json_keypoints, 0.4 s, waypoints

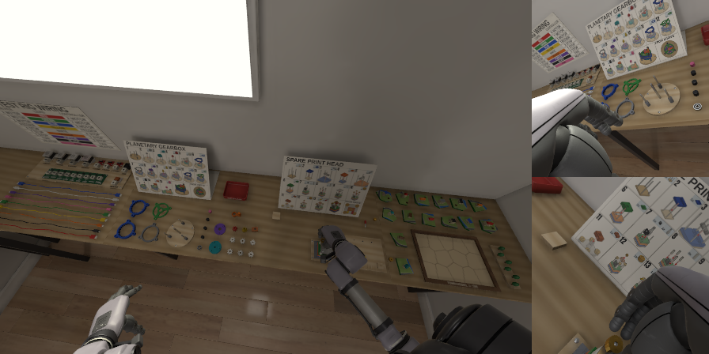R 287 -351 104, 0 0 -100, 93 -37 0, 22, tips 15 28 125, 22 65 125, 5 65 125, -11 40 66, -27 38 59. L 369 320 271, 0 0 -100, -100 0 0, 96, tips 15 12 123, 26 -105 124, 5 -106 125, -16 -106 122, -40 -102 103. Base. Head -28 58. Camera 221 -32 961, 47 -25 -85, -47 -88 0
{"right": {"points": [287.2, -351.4, 223.6, 267.8, -343.6, 103.6, 306.8, -358.9, 103.6], "thumb": [14.8, 28.0, 124.8], "index": [22.0, 64.7, 125.3], "middle": [5.0, 65.0, 125.4], "ring": [-11.3, 40.5, 65.7], "little": [-27.1, 37.8, 59.1]}, "left": {"points": [369.2, 319.6, 391.1, 311.2, 319.6, 271.1, 427.2, 319.6, 271.1], "thumb": [15.0, 12.0, 123.1], "index": [25.9, -105.4, 124.4], "middle": [5.0, -106.2, 125.3], "ring": [-16.1, -106.3, 121.7], "little": [-39.7, -102.0, 103.2]}, "base": [0.0, 0.0, 0.000], "head": [-0.488, 1.013]}

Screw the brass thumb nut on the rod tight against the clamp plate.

{"right": {"points": [287.2, -351.3, 223.6, 270.8, -344.6, 103.6, 303.9, -357.7, 103.6], "thumb": [14.8, 32.5, 124.8], "index": [22.0, 61.2, 125.3], "middle": [5.0, 61.5, 125.4], "ring": [-11.5, 40.3, 65.2], "little": [-27.4, 37.8, 58.5]}, "left": {"points": [369.3, 319.6, 390.9, 311.3, 319.6, 270.9, 427.3, 319.6, 270.9]}}
